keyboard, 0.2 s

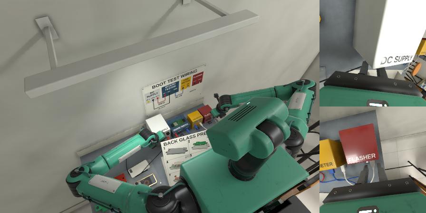R 326 1041 756, -9 98 20, 90 0 44, 27. L -31 1044 576, 40 86 30, 78 -50 39, 22. Base. Camera 1108, -4 77 64, 100 5 0

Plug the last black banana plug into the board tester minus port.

R> d2 r29 s3 e1 L> a21 r16 s18 k1 e1 j3
